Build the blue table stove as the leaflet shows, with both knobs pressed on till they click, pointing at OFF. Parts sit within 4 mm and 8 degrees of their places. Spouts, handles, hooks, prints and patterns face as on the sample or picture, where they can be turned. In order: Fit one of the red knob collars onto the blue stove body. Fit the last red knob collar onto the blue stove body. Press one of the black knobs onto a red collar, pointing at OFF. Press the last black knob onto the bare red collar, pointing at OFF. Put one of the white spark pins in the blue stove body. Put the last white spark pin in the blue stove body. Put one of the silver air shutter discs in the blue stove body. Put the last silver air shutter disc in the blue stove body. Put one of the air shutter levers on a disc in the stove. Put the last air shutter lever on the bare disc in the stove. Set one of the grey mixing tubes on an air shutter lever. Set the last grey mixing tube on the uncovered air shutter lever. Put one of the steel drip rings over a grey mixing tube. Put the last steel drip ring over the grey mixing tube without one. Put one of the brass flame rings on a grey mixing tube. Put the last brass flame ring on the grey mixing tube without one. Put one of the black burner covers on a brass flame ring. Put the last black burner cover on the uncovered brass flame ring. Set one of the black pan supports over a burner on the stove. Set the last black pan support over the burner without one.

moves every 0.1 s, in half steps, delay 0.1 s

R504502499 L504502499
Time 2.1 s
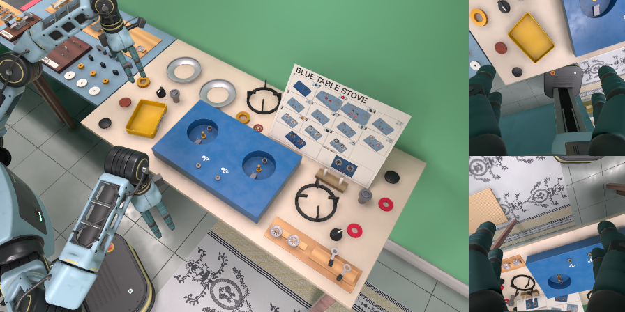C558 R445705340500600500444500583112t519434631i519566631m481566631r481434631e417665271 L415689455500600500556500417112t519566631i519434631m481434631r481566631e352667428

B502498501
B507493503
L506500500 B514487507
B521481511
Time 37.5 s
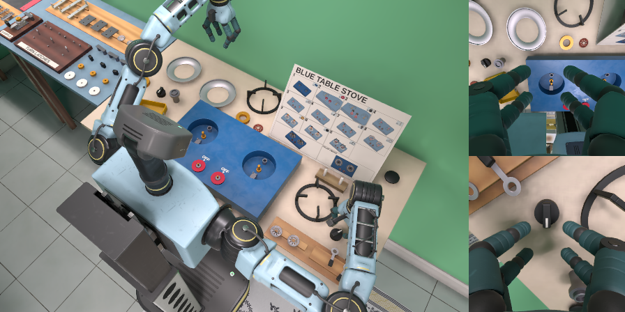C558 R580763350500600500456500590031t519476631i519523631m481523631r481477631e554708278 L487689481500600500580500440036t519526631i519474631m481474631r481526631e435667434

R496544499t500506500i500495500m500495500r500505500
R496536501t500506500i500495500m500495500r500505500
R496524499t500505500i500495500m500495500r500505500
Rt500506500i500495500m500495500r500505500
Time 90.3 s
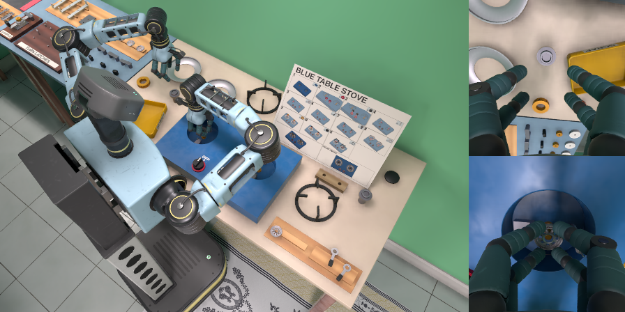C558 R465760441500600500550500587007t519492631i519514631m481514632r481490631e518700383 L434737493500600500452499412045t519531631i519470631m481470631r481530631e361697485

R501524496
R501522496
R499520496
R499518496
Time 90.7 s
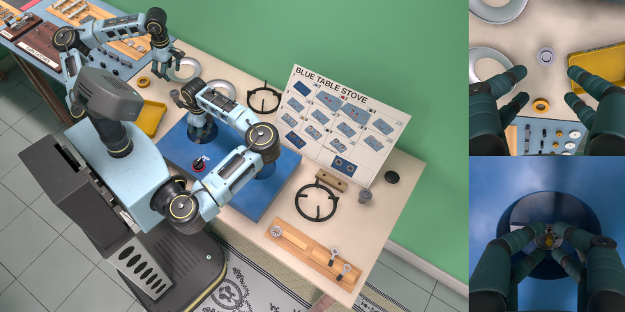C558 R465763441500600500550500587007t520492631i519514631m481514632r481490631e518701383 L434737493500600500452499412045t519531631i519470631m481470631r481530631e361697485

hold
R501508498
hold
hold
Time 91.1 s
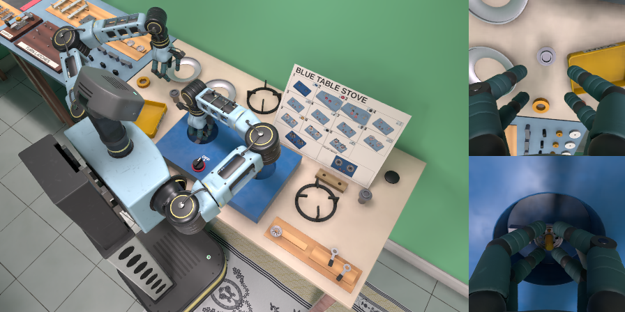C558 R465765441500600500550500587007t520492631i519514631m481514632r481490631e518702383 L434737493500600500452499412045t519531631i519470631m481470631r481530631e361697485

hold
R501504496r500512494
Rt499503498i500493497m500490495r500505497
Rt499491500i500504499m500503498r500493499
R499498498t499482500i500512500m500512499r500484500
R499474496t499481500i500514500m500515499r500482500
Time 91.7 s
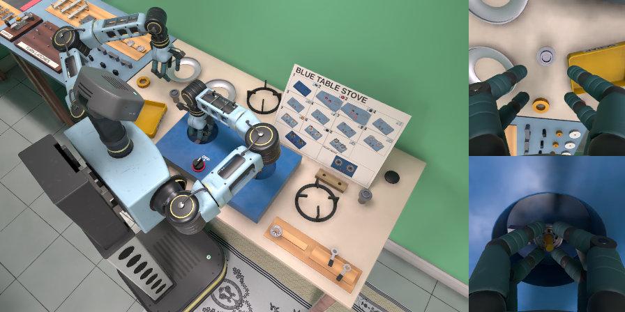C558 R465765441500600500550500587011t519488631i519515630m481514631r481488630e518702383 L434737493500600500452499412045t519531631i519470631m481470631r481530631e361697485

R501444496t500488500i500511501r500487501
R503412495m500506500e483456507
R508396491i500502500e487450500
R536412473e508458477
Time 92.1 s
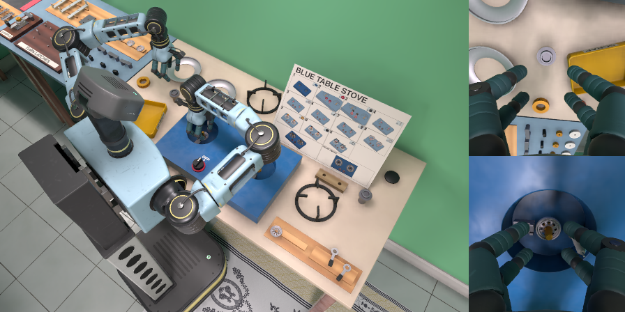C558 R465755441500600500550500587038t519473631i519527631m481527631r481473631e518696382 L434737493500600500452499412045t519531631i519470631m481470631r481530631e361697485

R570444448500502500500
R595476428
R607494420498504501500
R609504417
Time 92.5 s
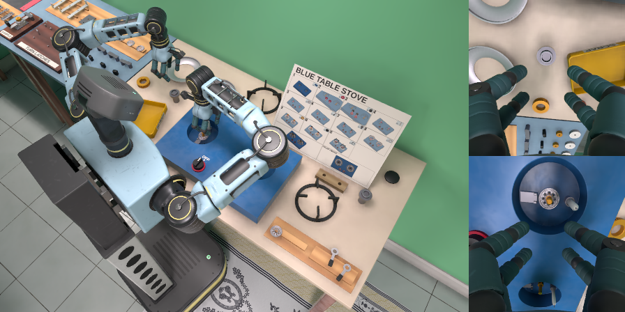C558 R477745433500600501551499586039t519473631i519527631m481527631r481473631e527694368 L434737493500600499452499412045t519531631i519470631m481470631r481530631e361697485

R607510418498504501500
R603512413e533514400
R600512409498504501500e523508397
R596512402498504499500e516512393
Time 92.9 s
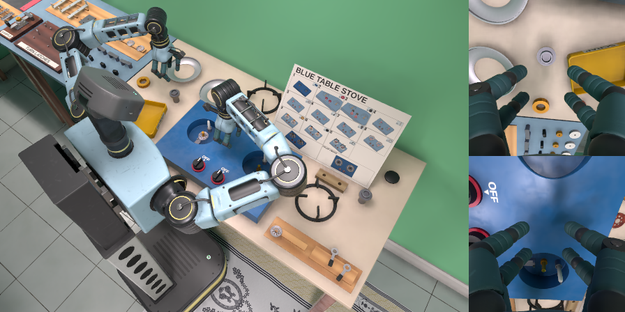C558 R493746421499600501552500585039t519473631i519527631m481527631r481473631e533697352 L434737493500600499452499412045t519531631i519470631m481470631r481530631e361697485

R588512396498504499500e507516391
R580512390498504499500
R572514384498504499500
R564514379498504501500
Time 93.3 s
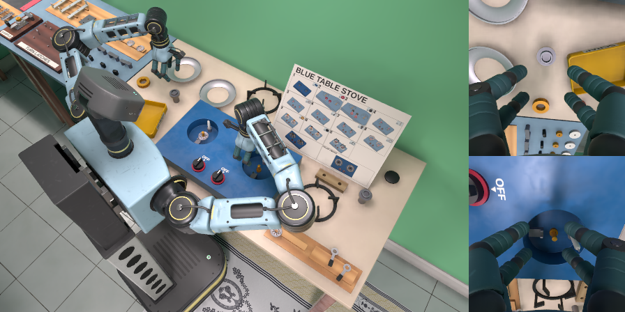C558 R510747402499600501554500584039t519473631i519527631m481527631r481473631e534702324 L434737493500600499452499412045t519531631i519470631m481470631r481530631e361697485

R556514375498504501500
R547512371498506501500
R541514371
R536518368498504499500
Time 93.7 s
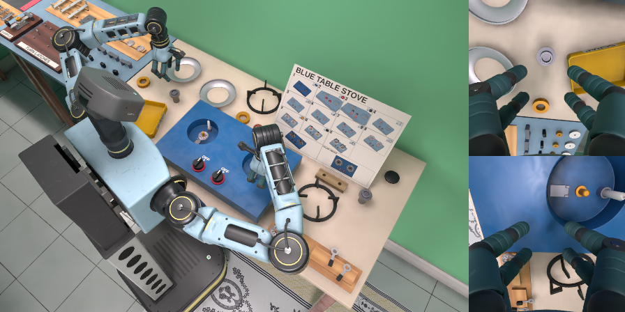C558 R519749384499600501556500583039t519473631i519527631m481527631r481473631e528706306 L434737493500600499452499412045t519531631i519470631m481470631r481530631e361697485

R534526371498504499500
R532538376
R530550384e409528425
R522560412498502501500
